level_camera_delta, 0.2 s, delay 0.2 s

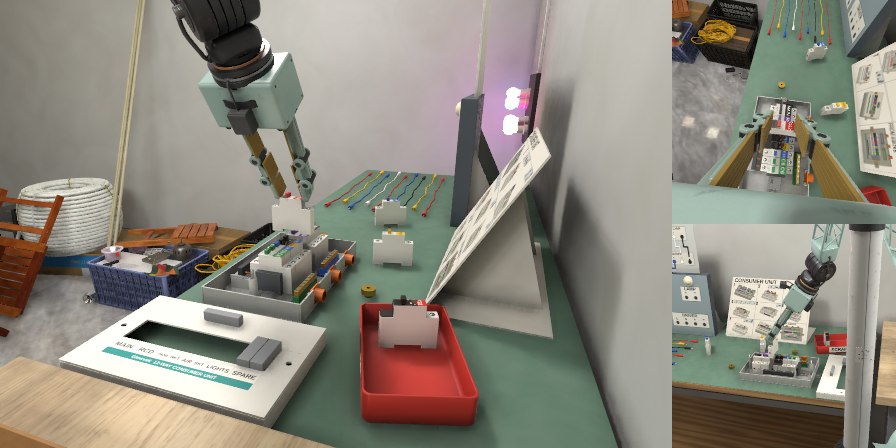R -82 177 762, 20 83 53, 94 0 -34, 44. Base. Camera 1202, 0 31 95, 100 0 0

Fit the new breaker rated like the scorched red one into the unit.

R501516499501499500490 B500500500
